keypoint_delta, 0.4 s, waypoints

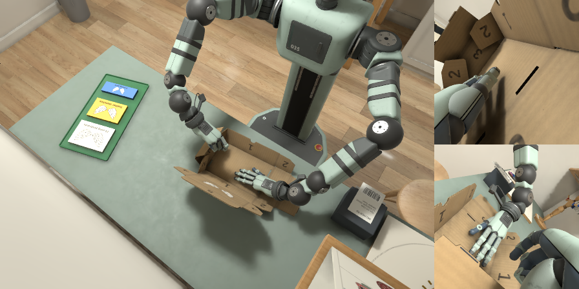R -27 923 502, 15 98 -14, 75 -21 -62, 32, tips 13 9 91, 13 70 92, 5 36 62, -8 34 56. L 116 1060 405, -22 97 12, 82 25 -52, 26, tips 46 -87 62, 22 -121 80, 4 -130 84, -15 -123 81. Base. Camera 1878, -2 88 48, 100 3 0

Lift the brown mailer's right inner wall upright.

R549514470504500496497502502t501500500i500500500m500500500r500501500 L495515506507497504532510489t500500500i500502503m508530522r500502502 B500500500
